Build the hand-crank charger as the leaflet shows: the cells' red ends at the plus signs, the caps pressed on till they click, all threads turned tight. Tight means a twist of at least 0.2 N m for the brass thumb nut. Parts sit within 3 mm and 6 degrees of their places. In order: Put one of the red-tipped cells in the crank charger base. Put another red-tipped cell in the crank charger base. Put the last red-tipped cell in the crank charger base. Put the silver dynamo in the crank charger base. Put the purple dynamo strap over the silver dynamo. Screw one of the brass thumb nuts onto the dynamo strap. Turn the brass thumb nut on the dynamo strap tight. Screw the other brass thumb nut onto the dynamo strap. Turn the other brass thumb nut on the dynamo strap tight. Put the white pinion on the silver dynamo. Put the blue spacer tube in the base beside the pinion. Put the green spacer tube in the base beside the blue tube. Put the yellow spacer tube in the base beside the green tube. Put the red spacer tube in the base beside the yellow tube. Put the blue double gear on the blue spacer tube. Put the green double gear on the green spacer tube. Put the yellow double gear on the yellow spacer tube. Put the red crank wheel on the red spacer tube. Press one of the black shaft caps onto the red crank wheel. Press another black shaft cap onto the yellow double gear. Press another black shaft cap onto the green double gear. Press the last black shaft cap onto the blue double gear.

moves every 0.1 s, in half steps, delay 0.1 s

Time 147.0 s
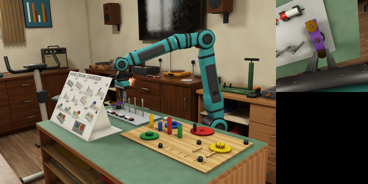C513 R473599640501600500444500583023

hold
R503496499500500500510
hold
hold
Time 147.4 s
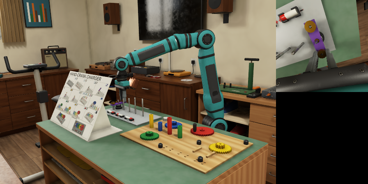C513 R473599640501600500444500583033

R503498499
R503498499500498500500
R503498499500468500500
R503498499500424500500
R503498500500384500500
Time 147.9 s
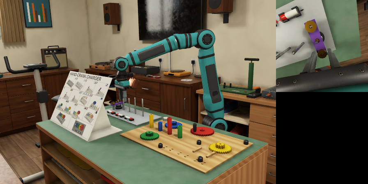C513 R473599640501600500438500578033

R501498499500364500500
R502498499500358500500
R502496499498358501500
R502496499498358501500
